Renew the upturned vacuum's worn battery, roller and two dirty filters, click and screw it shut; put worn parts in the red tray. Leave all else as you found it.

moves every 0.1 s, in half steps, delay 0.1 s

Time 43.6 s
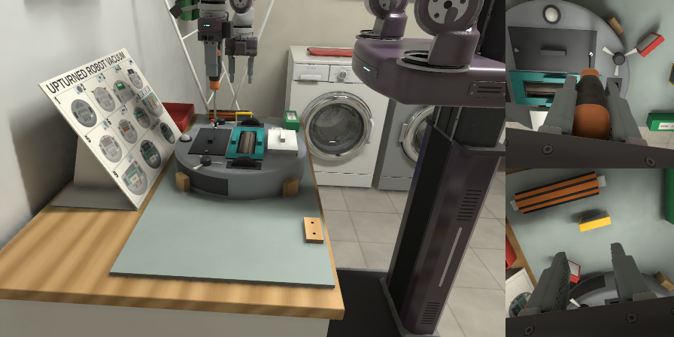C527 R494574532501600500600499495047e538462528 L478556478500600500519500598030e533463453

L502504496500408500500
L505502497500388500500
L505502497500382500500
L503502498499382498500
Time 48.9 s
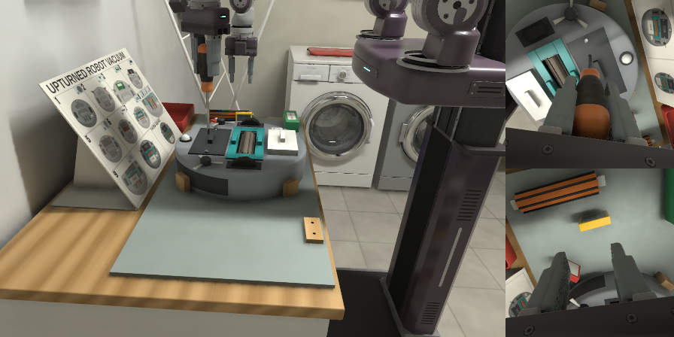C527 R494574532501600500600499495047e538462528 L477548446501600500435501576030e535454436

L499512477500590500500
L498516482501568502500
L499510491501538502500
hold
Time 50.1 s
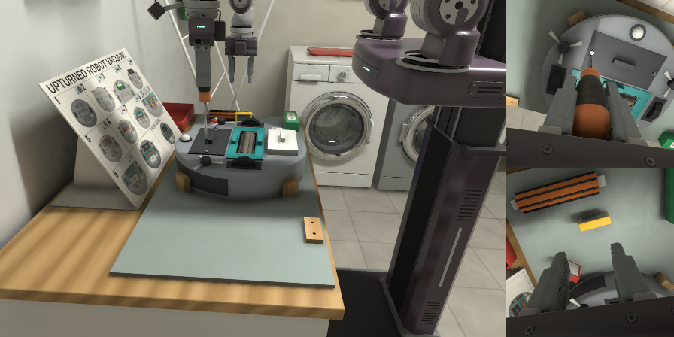C527 R494573532501600500600499495047e538462528 L477554441501600500491500600030e533457435

L503518501500492500500
L503508498500450500500
L503504498500408500500
L503504498500386500500
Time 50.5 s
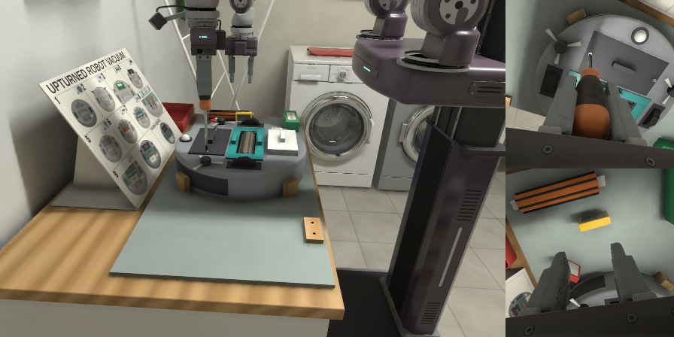C527 R494573532501600500600499495047e538462528 L477557442501600500468500595030e532458435

L503504498500382500500
L504504500500380500500
L504504500500380500500
L504504500500380500500
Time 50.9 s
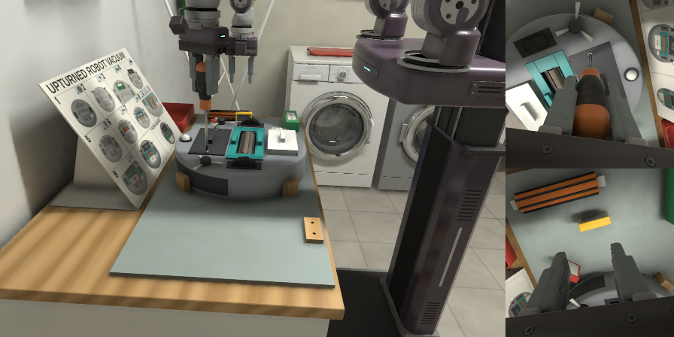C527 R494574532501600500600499495047e538462528 L477557442500600500407500537030e532458435

L504502500500380500500
L503502501502380499500
L503502501502380499500
L503502501502380499500
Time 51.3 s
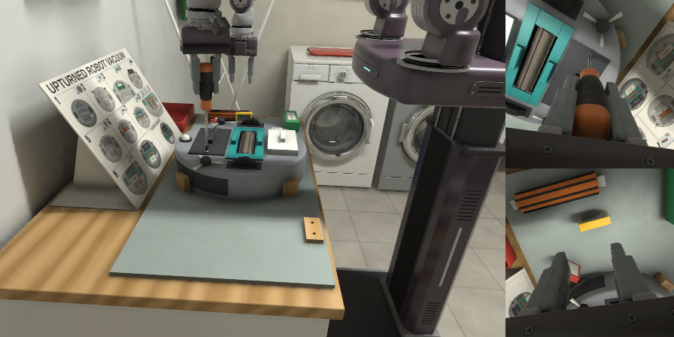C527 R494574532501600500600499495047e538462528 L477557442500600500412500452030e532458435

L503502501500382500500
L501502502500382500500
L501502502500380500500
L501502502500380500500
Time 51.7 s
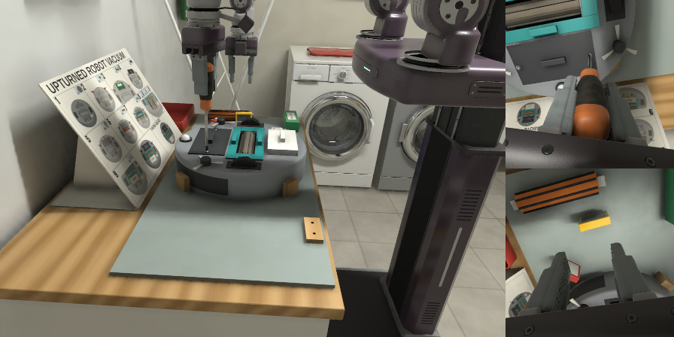C527 R494573532501600500600499495047e538462528 L477557442501600500481500402030e532458435

L500502500501382502500
L502502499501382502500
L501502497501380502500
L499502498500380500500
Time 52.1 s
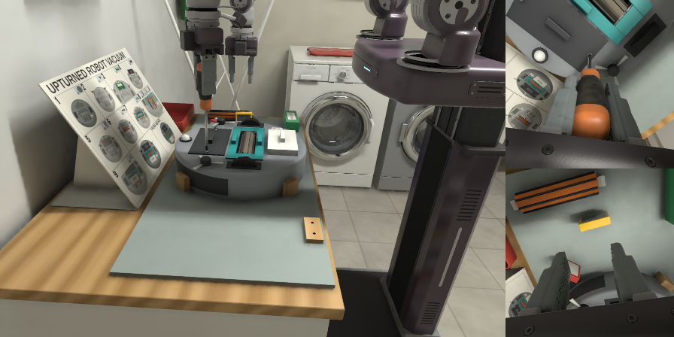C527 R494573532501600500600499495047e538462528 L477557442501600500564499423030e532458435

L499502498500382500500
L501502497500382500500
L502502496501388502500
L503502498498430501500
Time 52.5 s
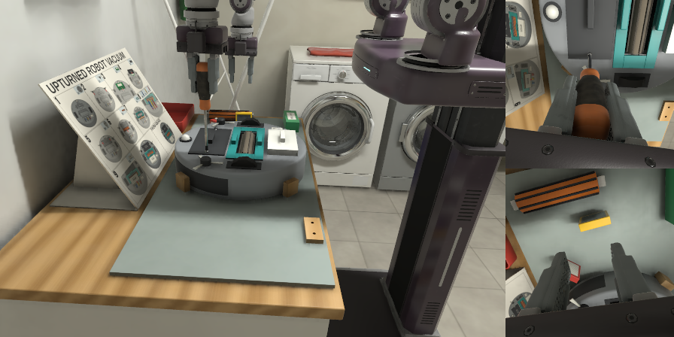C527 R494574532501600500600499495047e538462528 L476557442501600500600499500030e532458435

L502502499498474501500
hold
hold
L502492499
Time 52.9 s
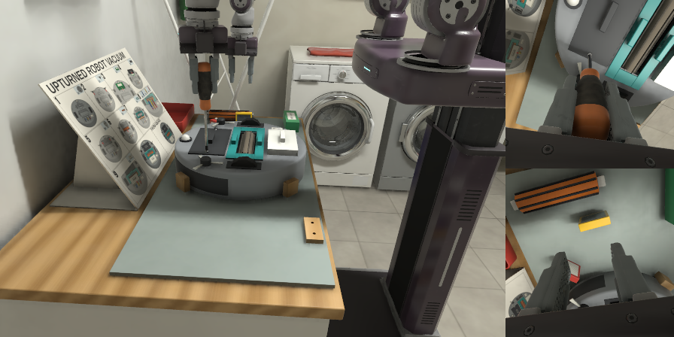C527 R494574532501600500600499495047e538462528 L476557442501600500598499520030e532458435

L502486499500508500500
L502486499500548500500
L504492500500592500500
L506496501500614500500
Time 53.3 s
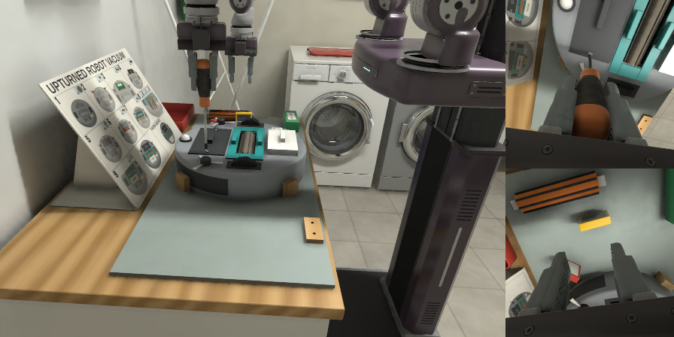C527 R494573532501600500600499495047e538462528 L476555442501600500599499486030e533457435

L506498501500618500500
L504498500500618500500
L503498498500618500500
L503498498500618500500
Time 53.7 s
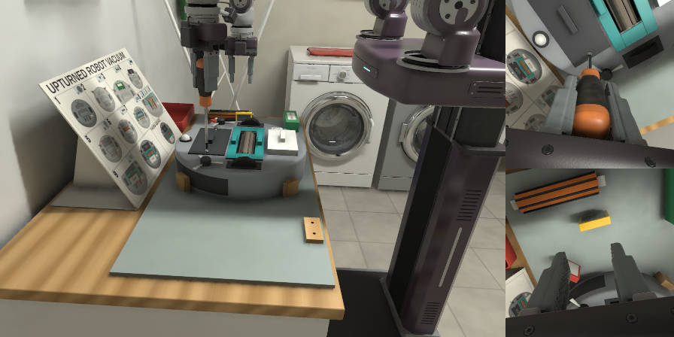C527 R494574532501600500600499495047e538462528 L477555442501600500552500415030e533457435

L504498500500618500500
L504498500498618501500
L503498498498618501500
L503498498500618500500
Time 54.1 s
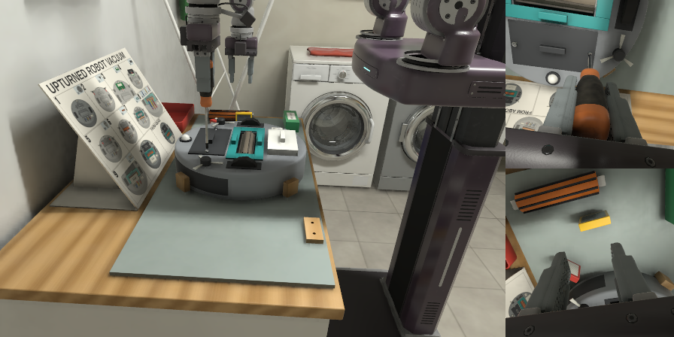C527 R494573532501600500600499495047e538462528 L477555442501600500468500405030e533457435

L502498499500618500500
L501498497500618500500
L501498497500618500500
L502498499500618500500
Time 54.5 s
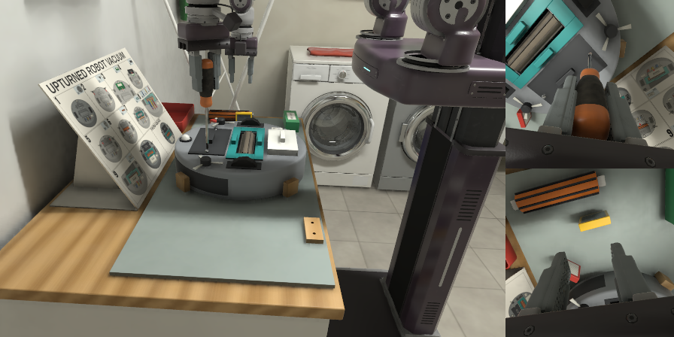C527 R494574532501600500600499495047e538462528 L477555442501600500407501464030e533457435

L502496499499618503500
L501496497499620503500
L501498497500620500500
L502498499500618500500
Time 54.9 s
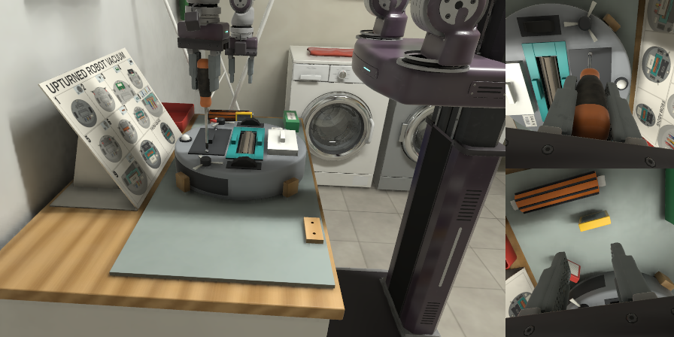C527 R494573532501600500600499495047e538462528 L477555441501600500413501550030e533457435

L500498500500616500500
L500498500500618500500
L500500500501610502500
L503506501501570502500
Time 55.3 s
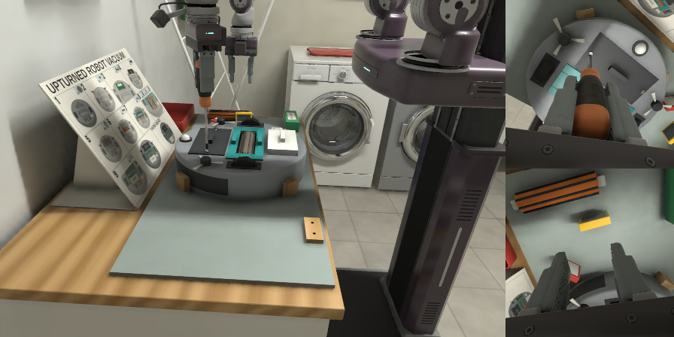C527 R494574532501600500600499495047e538462528 L476555442501600500480500598030e533457435

L503512501500518500500
L502510499500456500500
L503504498500408500500
L503502498500386500500
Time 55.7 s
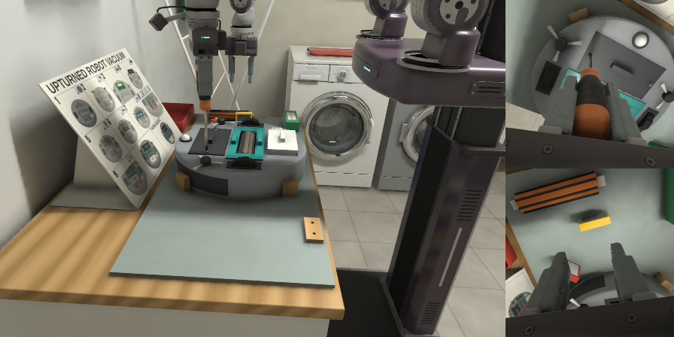C527 R494573532501600500600499495047e538462528 L477557442501600500459500591030e532458435

L503502498500380500500
L504502500500378500500
L504502500500378500500
L504502500500380500500
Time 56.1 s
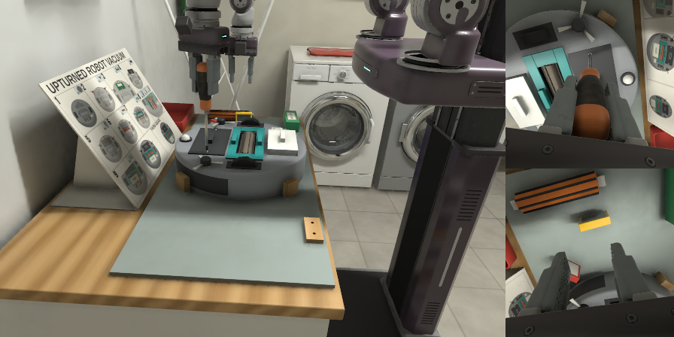C527 R494574532501600500600499495047e538462528 L477557442500600500403500526030e533458435

L504502500500380500500
L503502501501380497500
L503502501502380499500
L503502501502380499500
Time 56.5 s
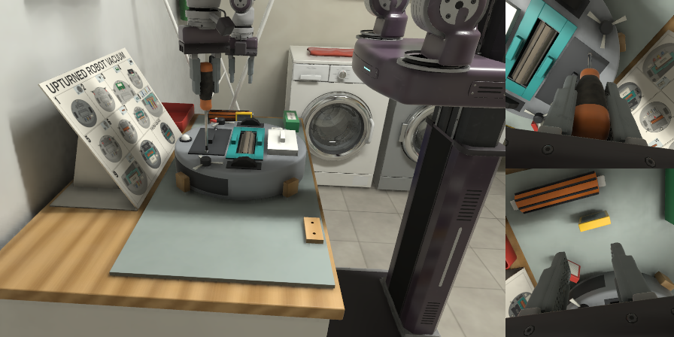C527 R494574532501600500600499495047e538462528 L477557442500600500418500442030e533458435

L504502502500380500500
L503502501500380500500
L503502501502380499500
L500502500502380499500
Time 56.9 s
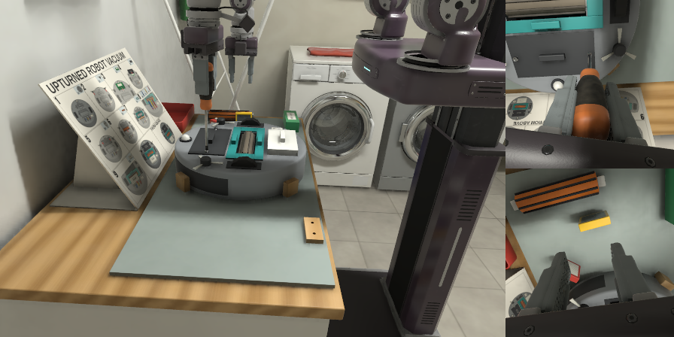C527 R494574532501600500600499495047e538462528 L477557442501600500492500400030e532458435

L501502502500380500500
L501502502501380502500
L502502499501380502500
L501502497501380502500
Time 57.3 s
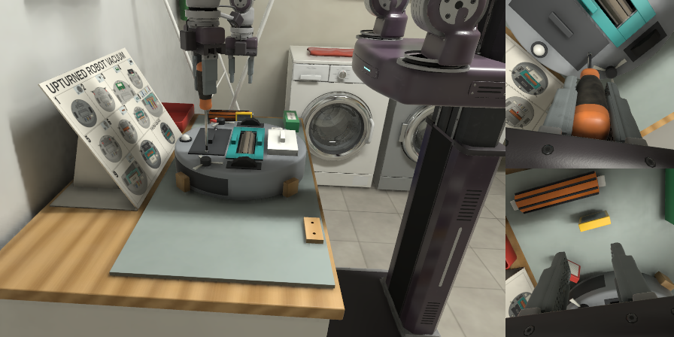C527 R494573532501600500600499495047e538462528 L477557442501600500572499430030e532458435

L499502498500380500500
L499502498500380500500
L501502497501388502500
L503502498501428502500
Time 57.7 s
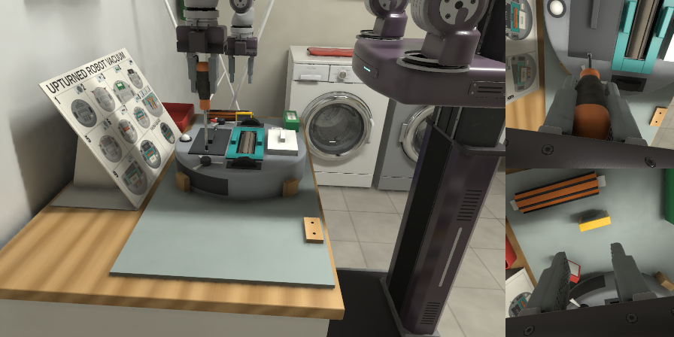C527 R494574532501600500600499495047e538462528 L476557442501600500600499508030e532458435

L502502499498472501500
hold
L502502499
L503500498
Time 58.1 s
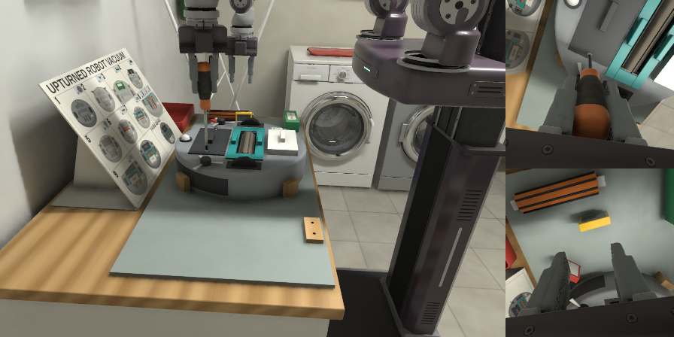C527 R494574532501600500600499495047e538462528 L476557442501600500598499520030e532459435

L503494498
L502486499500508500500
L502486499500548500500
L504492500500592500500
